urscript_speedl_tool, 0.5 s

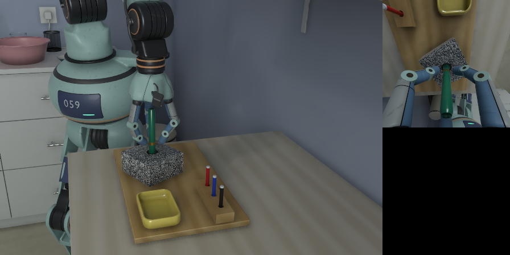R -79 346 786, 0 100 0, -96 0 28, 30, tips 0 -23 146, 20 12 146, -19 10 146. Base. Camera 446, 1 38 93, 100 -2 0

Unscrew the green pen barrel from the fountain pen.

speedl(in_tool([0.002, -0.001, -0.155, 0.00, 0.00, 0.62]), a=5)
rq_move(201)
set_thumb([0.000, 0.000, 0.000])
set_index([0.000, 0.000, 0.000])
set_middle([0.000, 0.000, 0.000])
set_base([0.000, 0.000, 0.000])
